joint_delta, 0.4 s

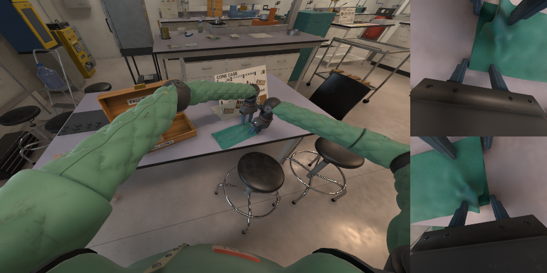R joints 58 56 -68 105 71 -79 20, 767 -324 17, 11 11 -99, 43 -90 -5, 51. L joints 86 -10 -109 48 108 -78 -99, 860 -286 17, -16 -2 -99, -44 90 5, 49. Torso joints 614. Base. Head 0 46. Camera 146 -8 624, 69 0 -72, 0 -100 -1

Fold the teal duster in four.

R496499499495498505497500 L495496499491499500495500
